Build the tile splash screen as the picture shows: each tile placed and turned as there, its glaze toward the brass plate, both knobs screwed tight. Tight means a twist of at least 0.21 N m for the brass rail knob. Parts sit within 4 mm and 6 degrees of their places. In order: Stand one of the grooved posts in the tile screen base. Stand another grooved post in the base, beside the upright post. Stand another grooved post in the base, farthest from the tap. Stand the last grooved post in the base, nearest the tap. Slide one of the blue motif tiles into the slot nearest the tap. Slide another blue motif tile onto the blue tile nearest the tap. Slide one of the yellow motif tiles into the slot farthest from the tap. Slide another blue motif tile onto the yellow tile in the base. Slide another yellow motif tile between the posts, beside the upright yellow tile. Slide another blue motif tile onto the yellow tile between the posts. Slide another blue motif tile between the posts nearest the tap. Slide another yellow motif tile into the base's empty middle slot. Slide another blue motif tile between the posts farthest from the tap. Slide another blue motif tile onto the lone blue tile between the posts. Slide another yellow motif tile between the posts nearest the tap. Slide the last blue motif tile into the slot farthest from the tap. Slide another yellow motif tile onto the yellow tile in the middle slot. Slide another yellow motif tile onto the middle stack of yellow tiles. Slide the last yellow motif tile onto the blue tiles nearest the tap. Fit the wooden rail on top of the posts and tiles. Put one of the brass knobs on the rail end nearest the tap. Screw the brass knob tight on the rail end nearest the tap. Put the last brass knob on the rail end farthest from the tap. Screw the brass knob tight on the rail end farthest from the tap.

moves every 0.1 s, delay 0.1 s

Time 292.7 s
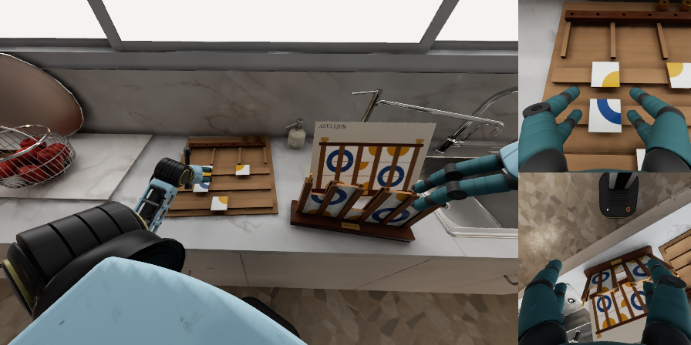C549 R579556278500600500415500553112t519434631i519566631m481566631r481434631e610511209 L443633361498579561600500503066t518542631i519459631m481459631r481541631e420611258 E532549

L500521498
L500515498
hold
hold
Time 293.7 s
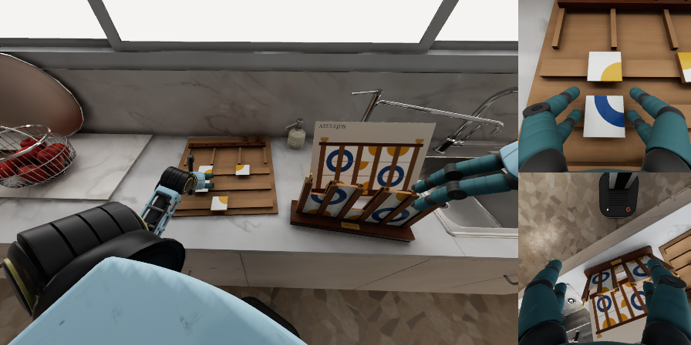C549 R579556278500600500415500553112t519434631i519566631m481566631r481434631e610511209 L443641361498579562600500503065t518541631i519459631m481458631r481541631e421612256 E532549

Lm500505500
Lm500505500
Lt500498500i500504500m500504500r500495500
Lt500492499i500513498m500513499r500486499
Lt500486498i500522496m500523497r500477497
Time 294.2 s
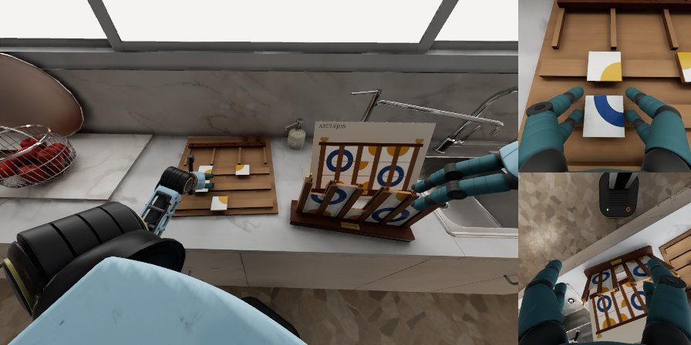C549 R579556278500600500415500553112t519434631i519566631m481566631r481434631e610511209 L443641361498579562600500503055t518536631i519464631m481460631r481540631e421612256 E532549

Lt500502500i500497500m500504500r500497500
Lr500500501
hold
hold
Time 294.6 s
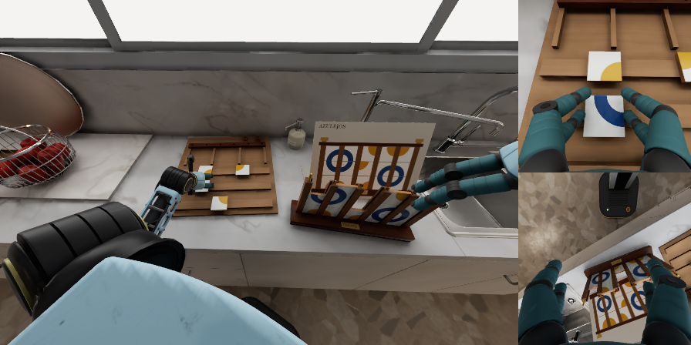C549 R579556278500600500415500553112t519434631i519566631m481566631r481434631e610511209 L443641361498579562600500503045t518532631i519471631m481464631r481536631e421612256 E532549

L499502500500502500500
L500502500500506500500
L500501500500512500500m500503501
L500501499500518500500
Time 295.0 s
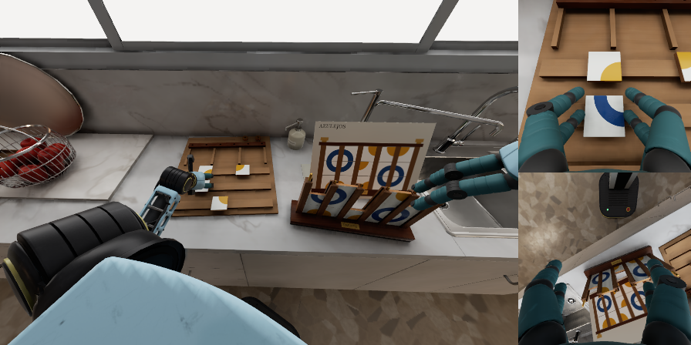C549 R579556278500600500415500553112t519434631i519566631m481566631r481434631e610511209 L444641362500579562600500501054t518535631i519465631m481463631r481536631e420611256 E532549

L500501499500522500500e474482501
L500501499500523500500
L500501500500523500500m500504500r500498500
L500502500500523500500r500497500
